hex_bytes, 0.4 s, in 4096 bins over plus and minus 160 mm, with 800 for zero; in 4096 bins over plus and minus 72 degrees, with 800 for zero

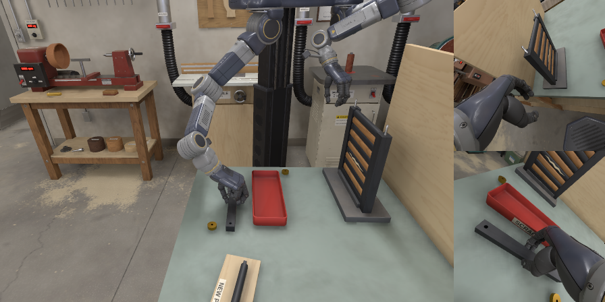R 3 558 710, 0 100 0, 100 0 -7, 20, tips 15 29 124, 23 64 125, 7 64 125, -10 42 56, -22 41 51. L 401 330 1011, 0 100 1, -49 -1 87, 33, tips 15 -23 124, 23 -71 125, 6 -70 125, -10 -41 66, -22 -39 59. Base. Camera 578, -1 47 88, 100 3 0

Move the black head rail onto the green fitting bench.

8097FF814800800800F2C7DD79984E80982D81480B82B8178008008007FB80D8017FC801800800800800A67800800800800800800800800800800800800800800800800800800
